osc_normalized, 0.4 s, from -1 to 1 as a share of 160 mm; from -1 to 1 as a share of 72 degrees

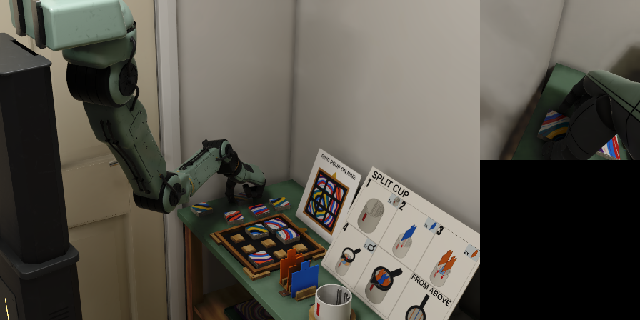R 684 319 820, 7 30 -95, 97 -23 0, 39, tips 20 16 149, 20 95 150, 8 53 89, -13 48 80. Camera -564 -1308 1962, 54 71 -44, 80 -60 1

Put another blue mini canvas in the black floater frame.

[0.000, 0.000, 0.000, 0.000, 0.000, 0.000, 0.55, 0.000, 0.020, 0.001, 0.000, -0.033, 0.001, 0.000, 0.000, 0.000, 0.000, 0.000, 0.000]
